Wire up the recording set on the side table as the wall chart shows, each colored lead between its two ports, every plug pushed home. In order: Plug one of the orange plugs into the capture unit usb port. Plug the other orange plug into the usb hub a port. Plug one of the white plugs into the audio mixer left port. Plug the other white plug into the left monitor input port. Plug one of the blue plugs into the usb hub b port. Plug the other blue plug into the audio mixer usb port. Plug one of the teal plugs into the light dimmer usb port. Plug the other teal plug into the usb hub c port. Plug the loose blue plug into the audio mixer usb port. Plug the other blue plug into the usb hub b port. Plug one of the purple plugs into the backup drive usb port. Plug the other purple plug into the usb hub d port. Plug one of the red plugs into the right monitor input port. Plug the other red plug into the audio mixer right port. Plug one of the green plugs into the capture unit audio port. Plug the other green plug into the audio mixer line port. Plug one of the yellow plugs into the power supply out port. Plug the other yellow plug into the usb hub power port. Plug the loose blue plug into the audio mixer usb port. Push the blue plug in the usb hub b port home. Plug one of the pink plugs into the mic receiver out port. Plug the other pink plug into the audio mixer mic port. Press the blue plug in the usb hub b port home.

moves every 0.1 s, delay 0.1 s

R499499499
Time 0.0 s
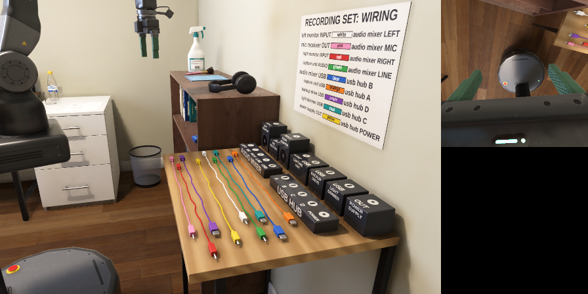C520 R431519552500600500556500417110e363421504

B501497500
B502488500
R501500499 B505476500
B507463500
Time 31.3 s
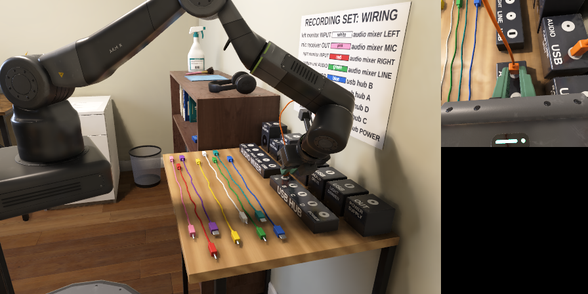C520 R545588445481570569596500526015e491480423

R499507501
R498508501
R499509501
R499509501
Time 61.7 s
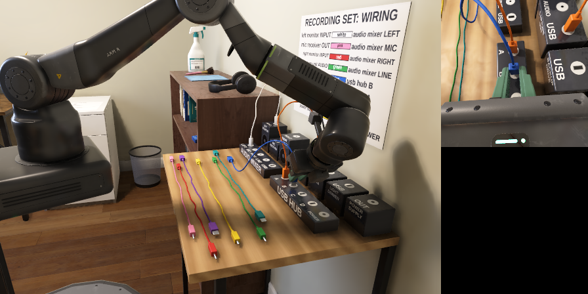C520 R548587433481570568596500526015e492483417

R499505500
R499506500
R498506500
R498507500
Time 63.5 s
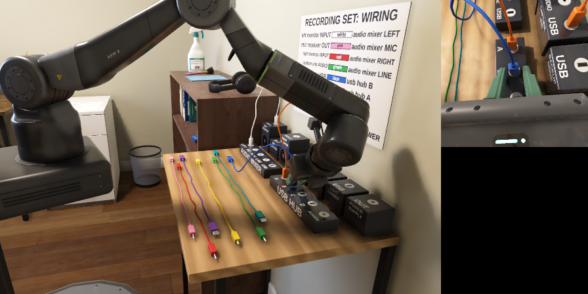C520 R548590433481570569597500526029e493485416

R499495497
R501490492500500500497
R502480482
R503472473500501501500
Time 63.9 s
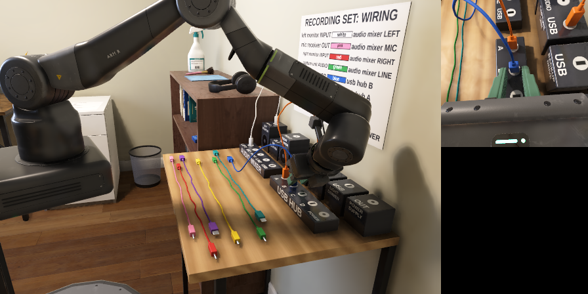C520 R548588431481570569597500526024e492485416

R495471472499505505500
R483477478498510510500
R467486485496516516500
R454493490495521521500
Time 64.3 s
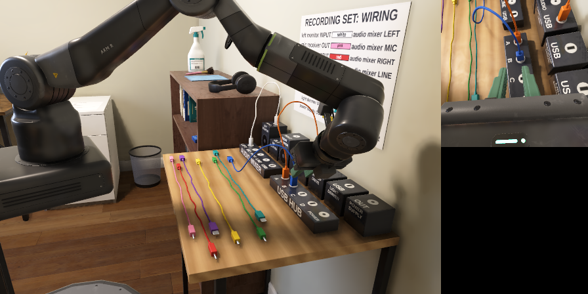C520 R546577421481570569598508518024e488479410

R444496493495525525500
R439496495494528529500
R440497500494529531500
R444497508494529531500
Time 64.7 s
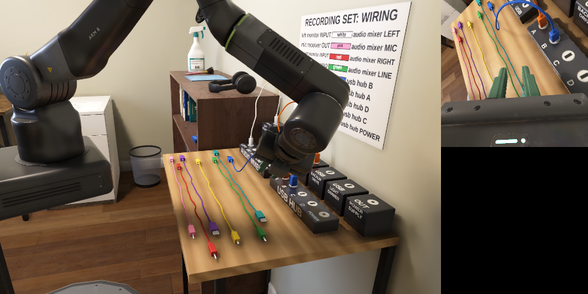C520 R524575417482568571589542482024e479465406

R452498519493529531500
R459498530493528532500
R468498543494528532500
R475498552494528532500
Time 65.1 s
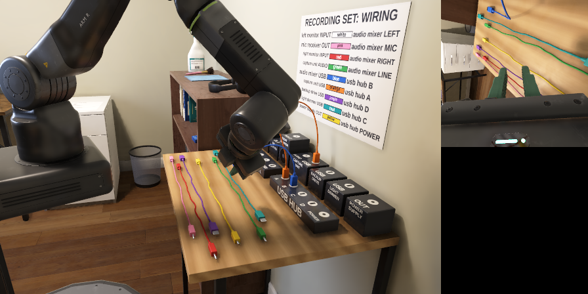C520 R504575425482567572546571446024e472455408

R479498559494528532500
R482499561494528532500
R489501559494527532500
R497504556494527532500
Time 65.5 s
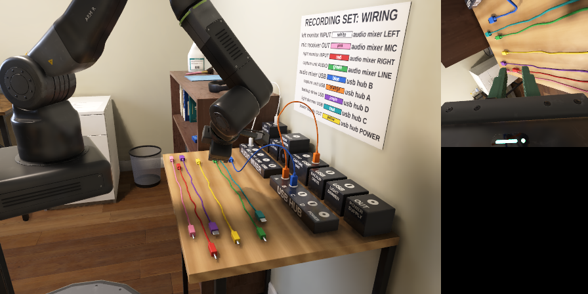C520 R494574449482564574484573433024e470450421

R507508552494527532500
R517512549494527532500
R526516542494526531500
R532518535495524529500
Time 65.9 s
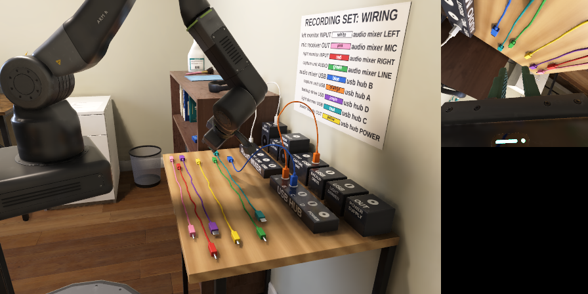C520 R497578471481563576430545445024e474453435

R529518525496521525500
R521517516496517521500
R511514508497513515500
R504510503498509509500
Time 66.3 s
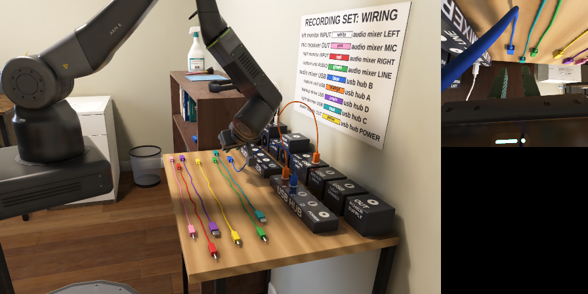C520 R508585482480561577406509469024e482463442

R500505500499505505500
hold
hold
R498503505
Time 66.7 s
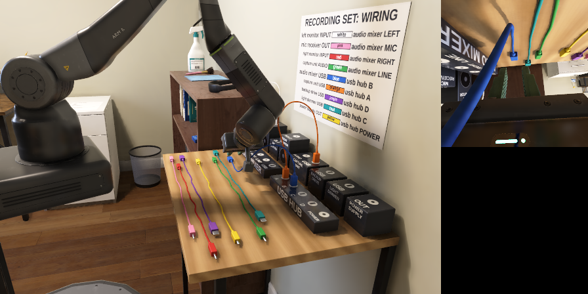C520 R510588483481560578403499477024e484466442

R497508512
R495514519
R493517523
R494515521
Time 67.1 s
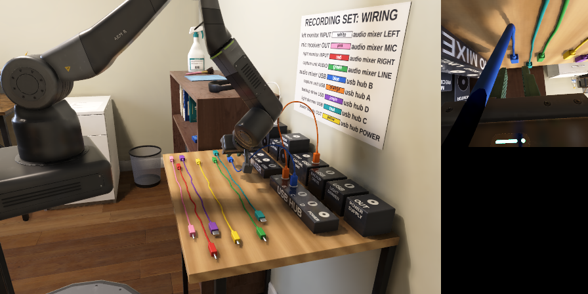C520 R509592488481560578403500477024e485469445

R495511515
R498505507
hold
R499499500
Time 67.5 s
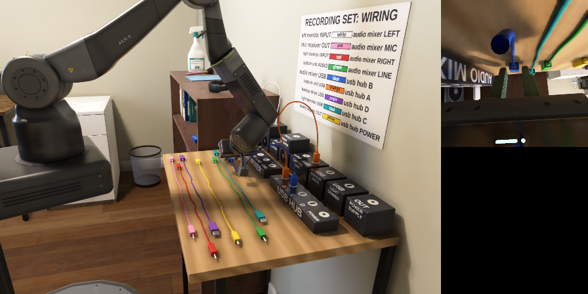C520 R507597494481560578403500477024e486472450

R499499500500500500476
hold
hold
hold
hold
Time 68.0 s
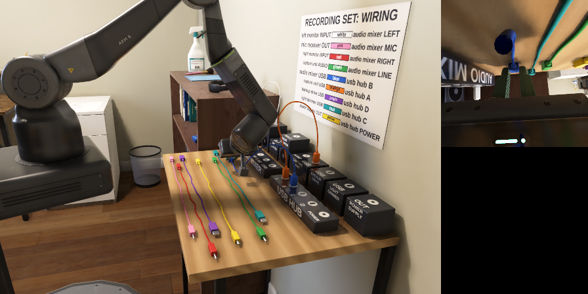C520 R507597494481560578403500477015e486472450

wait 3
R498494500500499498500
R499487500501497496500
R499475500501494492500
R500467499501490487500
